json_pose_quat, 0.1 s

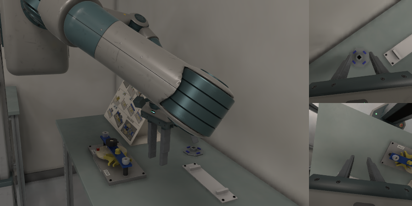R 353 -269 162, 0 0 -100, -22 98 0, 46. L 657 -5 77, 36 -18 -92, -45 -89 0, 63. Base. Camera -20 -1011 592, 41 86 -30, 91 -42 4
{"right": {"position": [0.353, -0.269, 0.162], "rotation": [0.001, -0.108, 0.994, -0.001], "gripper": 0.046}, "left": {"position": [0.657, -0.005, 0.077], "rotation": [0.047, 0.952, -0.226, 0.200], "gripper": 0.063}, "base": [0.000, 0.000, 0.000]}

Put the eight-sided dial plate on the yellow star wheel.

{"right": {"position": [0.352, -0.270, 0.161]}, "left": {"position": [0.666, 0.001, 0.050], "rotation": [0.047, 0.951, -0.231, 0.199]}}
